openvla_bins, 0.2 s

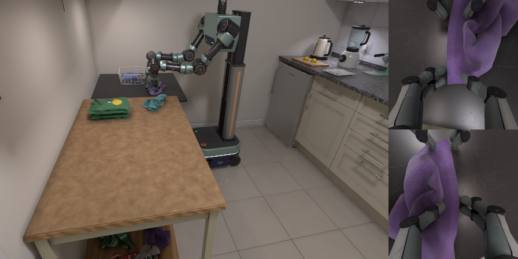R -364 -362 1870, -6 98 17, -97 -2 -23, 28, tips 0 -23 145, 12 22 146, -12 22 147. L -326 -298 1766, -22 65 73, 95 -3 31, 28, tips 0 23 145, 12 -22 147, -12 -22 147. Base. Camera 632, 5 -86 -50

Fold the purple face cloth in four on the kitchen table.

128 133 131 128 128 128 58 128 128 128 128 128 128 128 128 128 128 131 130 128 128 128 56 128 128 128 128 128 128 128 128 128 128 128 128
